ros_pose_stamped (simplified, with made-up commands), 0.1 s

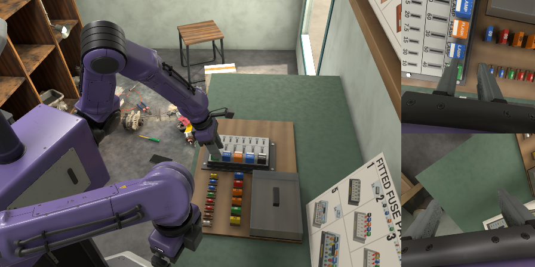R 488 2 293, 0 0 -100, 0 100 0, 94. L 349 433 111, 31 10 -95, 32 -95 0, 34. Base. Camera 701 -223 905, -39 61 -69, 88 47 -7
right_pose: {position: {x: 0.4885, y: 0.0017, z: 0.2933}, orientation: {x: -0.001, y: -1.000, z: 0.000, w: 0.000}}
right_gripper: {position: 0.0940}
left_pose: {position: {x: 0.3486, y: 0.4325, z: 0.1107}, orientation: {x: -0.973, y: -0.159, z: -0.162, w: 0.027}}
left_gripper: {position: 0.0337}
base: {forward: 0.0000, left: 0.0000, turn_left: 0.000}

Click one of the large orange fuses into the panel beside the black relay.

right_pose: {position: {x: 0.4893, y: 0.0022, z: 0.2928}, orientation: {x: -0.001, y: -1.000, z: 0.000, w: 0.000}}
left_pose: {position: {x: 0.4015, y: 0.3938, z: 0.1108}, orientation: {x: -0.978, y: -0.165, z: -0.128, w: 0.020}}
base: {forward: 0.0002, left: 0.0000, turn_left: 0.000}
